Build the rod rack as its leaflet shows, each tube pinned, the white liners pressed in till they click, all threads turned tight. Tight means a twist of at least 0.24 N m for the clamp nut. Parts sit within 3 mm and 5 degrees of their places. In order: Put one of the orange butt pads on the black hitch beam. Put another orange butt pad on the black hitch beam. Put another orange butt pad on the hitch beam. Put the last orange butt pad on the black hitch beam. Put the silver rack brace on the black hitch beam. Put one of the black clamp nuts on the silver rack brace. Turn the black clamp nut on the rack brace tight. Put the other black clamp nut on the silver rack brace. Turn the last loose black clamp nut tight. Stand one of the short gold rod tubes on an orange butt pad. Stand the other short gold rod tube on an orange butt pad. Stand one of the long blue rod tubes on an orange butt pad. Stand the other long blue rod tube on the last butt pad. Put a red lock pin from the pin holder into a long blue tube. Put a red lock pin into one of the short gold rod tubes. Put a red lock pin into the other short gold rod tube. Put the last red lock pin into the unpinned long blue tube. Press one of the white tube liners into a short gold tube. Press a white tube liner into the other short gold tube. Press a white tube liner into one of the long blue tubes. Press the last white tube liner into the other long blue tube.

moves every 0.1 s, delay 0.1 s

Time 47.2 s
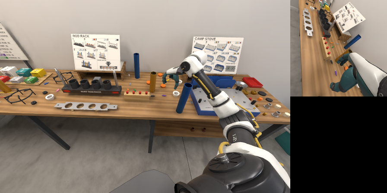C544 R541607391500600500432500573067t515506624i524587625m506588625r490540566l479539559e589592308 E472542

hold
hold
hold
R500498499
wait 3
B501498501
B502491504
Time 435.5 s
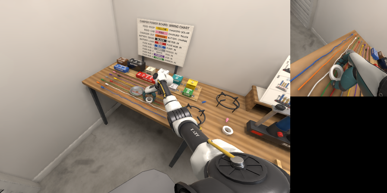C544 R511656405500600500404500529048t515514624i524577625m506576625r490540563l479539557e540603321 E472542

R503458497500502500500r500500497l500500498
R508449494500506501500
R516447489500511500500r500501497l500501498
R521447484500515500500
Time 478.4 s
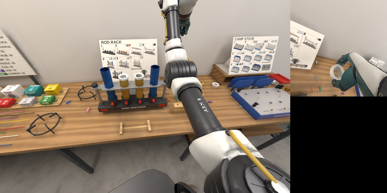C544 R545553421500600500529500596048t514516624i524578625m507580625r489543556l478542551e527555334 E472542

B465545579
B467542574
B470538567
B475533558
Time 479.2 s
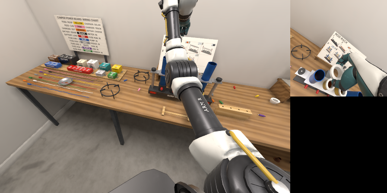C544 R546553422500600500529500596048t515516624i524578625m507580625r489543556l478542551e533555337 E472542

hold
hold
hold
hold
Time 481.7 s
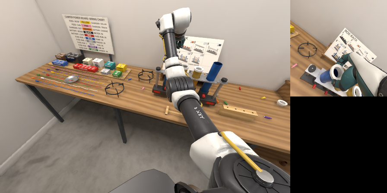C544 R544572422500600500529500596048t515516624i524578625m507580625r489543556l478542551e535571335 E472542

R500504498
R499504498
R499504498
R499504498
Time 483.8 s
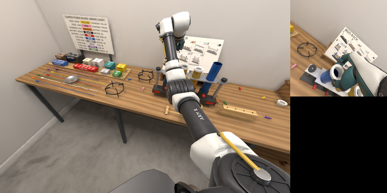C544 R544574423500600501530499595048t515516624i524578625m507579625r489543556l478542551e536574335 E472542

hold
Rt503536490i498482497m499482496
R499499498t501518497i499491499m500491498
R499500498499500500500t500499500i500501500m501500500
R499500497t500498500i500502500m500502500
Rt500496500i500504500m500504500
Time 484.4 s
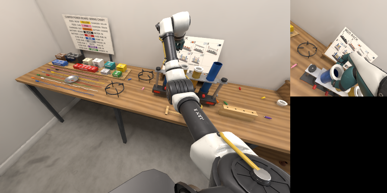C544 R544575423500600501530499595049t515515624i524578625m507580625r489543556l478542551e536574335 E472542

Rt500488499i500512500m500512500r500499502l500499502
Rt500486499i499514500m500515500r500499503l500499503
Rt500491500i499508500m500509500r500498507l501497504
Rt500498500m499500500r500500505l501499505
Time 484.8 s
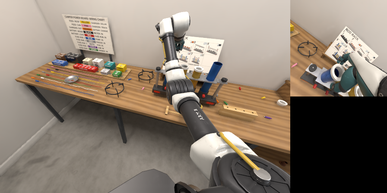C544 R544575422500600500530500595075t515502624i524591625m507593625r490542558l478541553e536574334 E472542

Ri500498500r500499503
Rt500502500r500500502l500500503
Rr500500502
Rr500500502l500500502
R500492499r500500502
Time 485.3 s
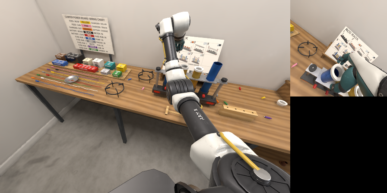C544 R544575422500600500530500595073t515503624i524590625m506591625r490541564l478539558e536574335 E472542

R500483498l501500501
R499470498r500500502
R499461498
R499464498
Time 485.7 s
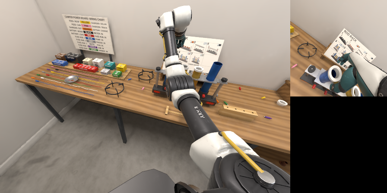C544 R544570422500600500530500595073t515503624i524590625m506591625r490541565l479539559e534570335 E472542

hold
R500494498
hold
hold
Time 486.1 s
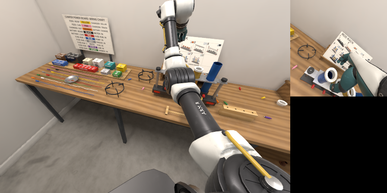C544 R544561423500600500530500595073t515503624i524590625m506591625r490541566l479539559e533562336 E472542

hold
hold
B500499500
B499496499
B498492498
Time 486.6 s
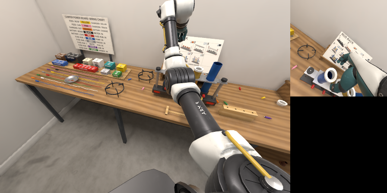C544 R544561423500600500530500595073t515503624i524590625m506591625r490541566l479539559e533562336 E472542

R501499498 B497488497
B497484495
B496480494
B495476494
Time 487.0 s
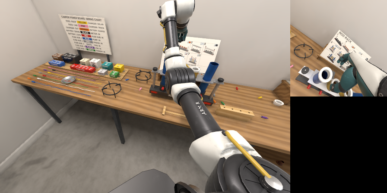C544 R545561423500600500530500595073t515503624i524590625m506591625r490541566l479539559e532562336 E472542

B493473493
B492469492
B492466490
B492463490
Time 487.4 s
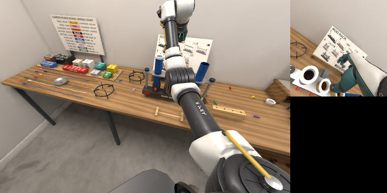C544 R545561422500600500530500595073t515503624i524590625m506591625r490541566l479539559e531562336 E472542

B491460489
B490457488
B489455488
B489453487
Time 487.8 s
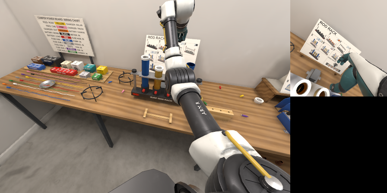C544 R545561422500600500530500595073t515503624i524590625m506591625r490541566l479539559e530562336 E472542

B488451487
B488450486
B488448486
B488447486
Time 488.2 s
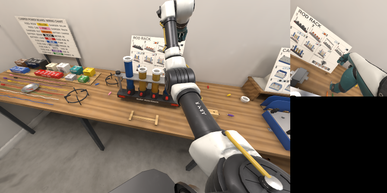C544 R544561422500600500530500595073t515503624i524590625m506591625r490541566l479539559e530562336 E472542

B488446485
B487447485
B487446485
B487447486
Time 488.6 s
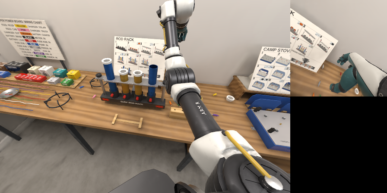C544 R544561422500600500530500595073t515503624i524590625m506591625r490541566l479539559e530562335 E472542

B488448486
B488449486
B488450486
B489452487
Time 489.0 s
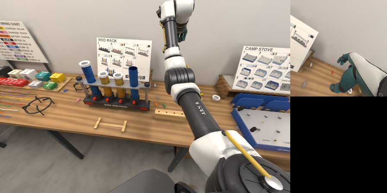C544 R544561422500600500530500595073t515503624i524590625m506591625r490541566l479539559e533562336 E472542

B489453487
B490455488
B490458489
B491460489
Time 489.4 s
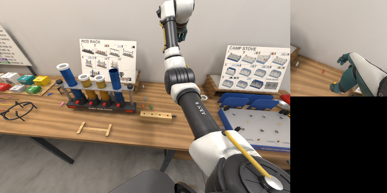C544 R544561422500600500530500595073t515503624i524590625m506591625r490541566l479539559e530562336 E472542

B491464490
B492467491
B493470492
B494473493
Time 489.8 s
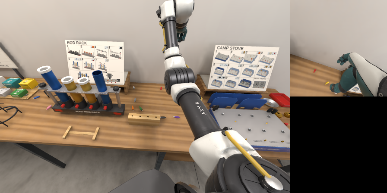C544 R544561422500600500530500595073t515503624i524590625m506591625r490541566l479539559e532562336 E472542

B495478494
B496481495
B497485496
B498489497
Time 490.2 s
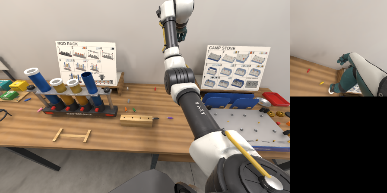C544 R544561422500600500530500595073t515503624i524590625m506591625r490541566l479539559e532562336 E472542

B498493498
hold
hold
hold
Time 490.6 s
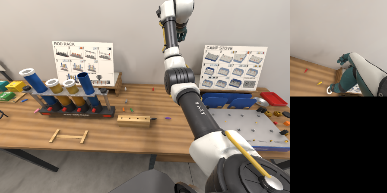C544 R544561422500600500530500595073t515503624i524590625m506591625r490541566l479539559e532562336 E472542

hold
hold
hold
hold
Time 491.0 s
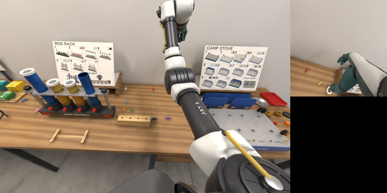C544 R544561422500600500530500595073t515503624i524590625m506591625r490541566l479539559e533562336 E472542

hold
hold
R509517491500507500500
R520535485500514500500
R528549480500519500500
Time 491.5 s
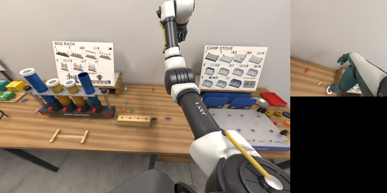C544 R545563422500600501532499595073t515503624i524590625m506591625r490541566l479539559e534564336 E472542

R528548480500520500500
R527549480500520500500
R526548481499519500500
R525548481499519500500
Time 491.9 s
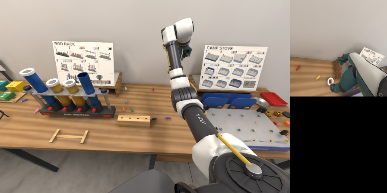C544 R556582415500600501555499583073t515503624i524590625m506591625r490541566l479539559e543584331 E472542

R526548481499519500500
R526549481500519500500
R526549481500519500500
R525550481500519500500
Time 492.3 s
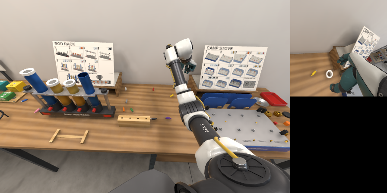C544 R566602408500600500575500567073t515503624i524590625m506591625r490541566l479539559e553597324 E472542

R524550482500519500500
R523550483500519500500
R522550484499519500500
R519552485499519500500
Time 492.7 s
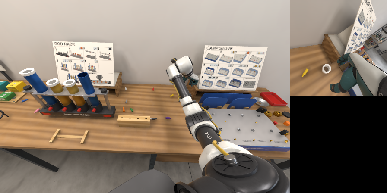C544 R575622402500600501589500545073t515503624i524590625m506591625r490541566l479539559e561605316 E472542

R516550487500518499500
R509533491500512499500
R504513496
hold
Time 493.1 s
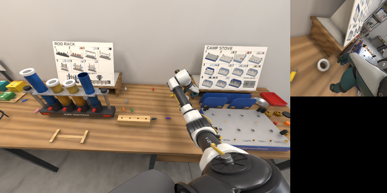C544 R582641397500600500597500524073t515503624i524590625m506591625r490541566l479539559e561610311 E472542

R499498499500500500500
hold
R500503502
R502512507
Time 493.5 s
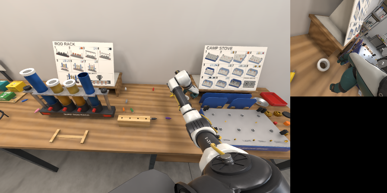C544 R582641397500600500597500523073t515503624i524590625m506591625r490541566l479539559e561610312 E472542

R504520513
R504523516
R504520517501500500500
R503516516
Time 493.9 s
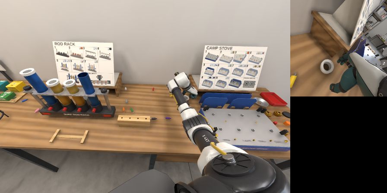C544 R583648402500600499597500523073t515503624i524590625m506591625r490541566l479539559e556608315 E472542

R502512516
R501509515
R499506510
R499502504
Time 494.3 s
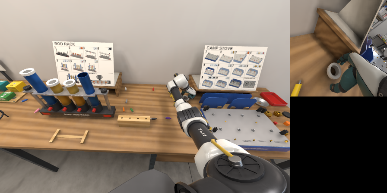C544 R585655409500600500597500523073t515503624i524590625m506591625r490541566l479539559e550601322 E472542

R499499500m501500500
hold
hold
Rt500506500i500495500m501495500
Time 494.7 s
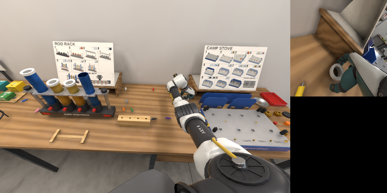C544 R584656410500600500597500523072t515503624i524590625m505590625r490541566l479539559e548598324 E472542

hold
Rt500506500i500495500m501495500
Rt500506500i500495500m500495500
Rt500505500i500495500m500495500
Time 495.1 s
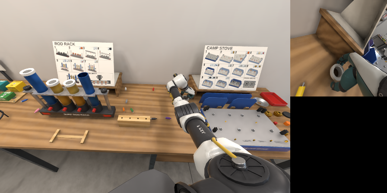C544 R584656410500600500597500523061t515509624i524585625m506585625r490541566l479539559e548598324 E472542

Rt500505500i500495500m500495500
Rt500504500i500495500m500495500
Rt500504500i500495500m500495500
Rt500499500i500495500m500500499
Rt501513499i500495500m500494499r500500499l500500499
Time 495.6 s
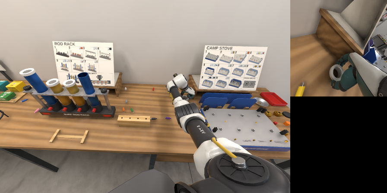C544 R584656410500600500597500523052t515512624i524579626m506579626r490541566l479539559e548598324 E472542

Rt502528495i499489498m500488497r500500497l500500497
Rt503540489i498484496m500483495l501500497
R498491495t503537490i498483496m500483495r500500497
R495479491t503538489i498480496m500480494r500500497l501501498
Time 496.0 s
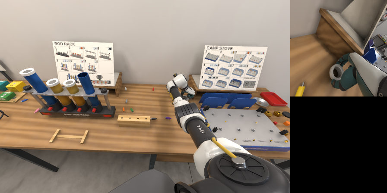C544 R584656410500600500597500523048t515516624i524578625m506579625r490541563l479539557e548598324 E472542

R492468485t503537489l501500498
R487462480500499500500r500500497l500500498
R485458482500494500500r500500497l500500498
R487452493499487500500
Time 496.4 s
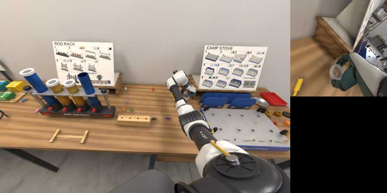C544 R581645405500600501597499524048t515515624i524578625m506578625r490540560l479539555e553605318 E472542

R490447503499481501500r500501497l500501498
R490445509499479501500
R491446510500479500500
R490446511500479500500r500501498l500501499
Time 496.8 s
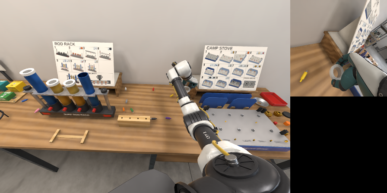C544 R577625406500600500588500547048t515515624i524578625m506578625r490541557l478540552e558604317 E472542

R490447511500479500500
R489447511500478500500
R489447511501478500500
R490446511501479500500
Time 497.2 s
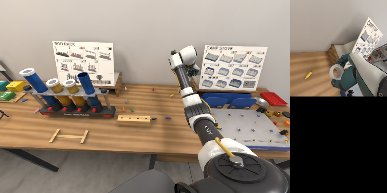C544 R573606411500600500571500570048t515515624i525578625m506578625r490542556l478541551e558597322 E472542

R490446511500479500500
R489447511500479501500
R488448511500479501500
R489447511501479500500
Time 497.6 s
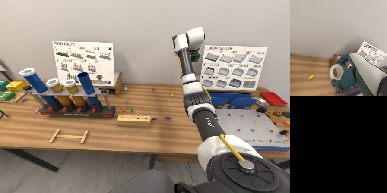C544 R569586416500600499549501587048t515515624i525578625m506578625r490542556l478541551e555586329 E472542

R489447511501479500500
R489447511501479500500
R489447511500479500500
R489448511500479500500
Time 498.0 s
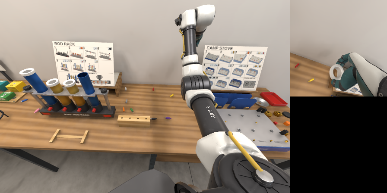C544 R565566421500600500523500597048t515515624i525578625m506578625r490542556l478541551e549569335 E472542

R491457508501483500500
R494475503501490500500
hold
hold
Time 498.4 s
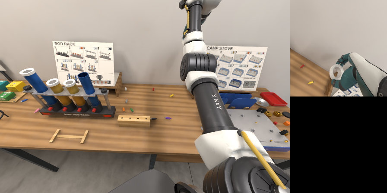C544 R562553424500600500504500600048t515515624i525578625m506578625r490542556l478541551e545548337 E472542

R500498499
hold
hold
hold
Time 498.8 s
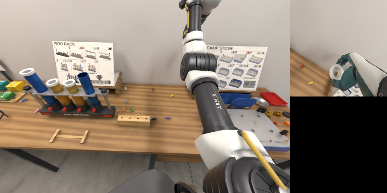C544 R562553425500600500504500600048t515515624i525578625m506578625r490542556l478541551e545547336 E472542

B498505505
B495513516
B490524529
R494495494501500499500 B486534541
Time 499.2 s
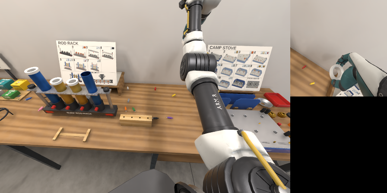C544 R562554424499600499504501600048t515515624i524578625m506578625r490542556l478541551e545548336 E472542

B482542551
B479549560
B477554565
B475557570
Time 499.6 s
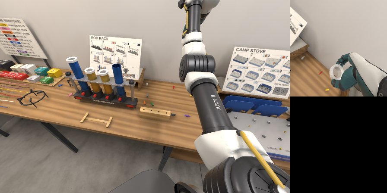C544 R561553424500600500504500600048t515515624i525578625m506578625r490542556l478541551e544549336 E472542

B474557571
B474557571
B476554566
B478549560
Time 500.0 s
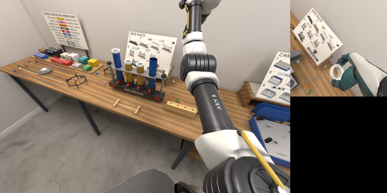C544 R563553424500600500504500600048t515515624i525578625m506578625r490542556l478541551e550548337 E472542

B481543552
B485534542
B490525531
B495514518
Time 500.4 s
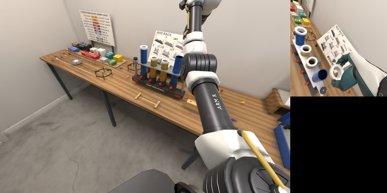C544 R563553425500600500504500600048t515515624i525578625m506578625r490542556l478541551e548548338 E472542

hold
hold
hold
hold
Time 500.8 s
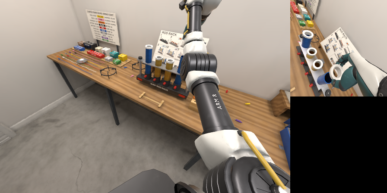C544 R563554425500600500504500600048t515515624i525578625m506578625r490542556l478541551e545548336 E472542

hold
hold
hold
hold
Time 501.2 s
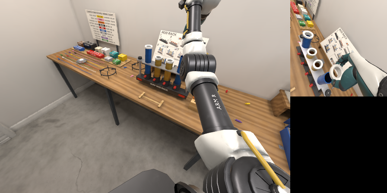C544 R562553424500600500504500600048t515515624i525578625m506578625r490542556l478541551e545548337 E472542

hold
hold
hold
R501511497
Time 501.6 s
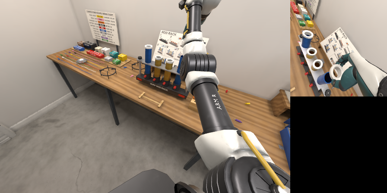C544 R562553425500600500504500600048t515515624i525578625m506578625r490542556l478541551e544548336 E472542

R504526497
R507536497
R507534497
R504526497
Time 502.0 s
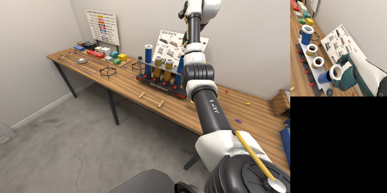C544 R564563424500600500504500600048t515515624i525578625m506578625r490542556l478541551e548557336 E472542

R501518496t504538489i497480496m500481495r500501500l500501499
R499510497
R499506497
R500503498
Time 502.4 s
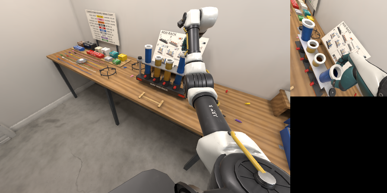C544 R565571424500600500504500600048t516515624i524578625m507578625r490543556l478542551e551566335 E472542

hold
hold
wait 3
R499499498
R499501498
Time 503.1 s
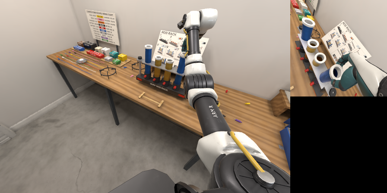C544 R565572424500600500504500600048t516515624i524578625m507578625r490543556l478542551e552567335 E472542

R499504498
R500504498
R500505498
R499504498
